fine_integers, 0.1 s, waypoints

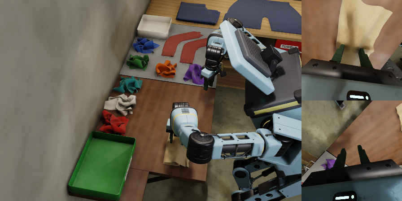R 369 -207 143, 0 1 -100, 50 86 1, 36. L 479 117 36, 0 0 -100, -100 0 0, 45. Base. Camera 399 1349 1387, 13 -74 -67, -98 -20 3
36908,-20672,14255,8182,30308,94,3634,47923,11667,3561,-22133,22225,-25,4535,0,0,0

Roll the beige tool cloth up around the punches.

36912,-20684,14268,8182,30309,93,3634,47881,11722,3598,-22124,22152,-60,4529,22,52,-2
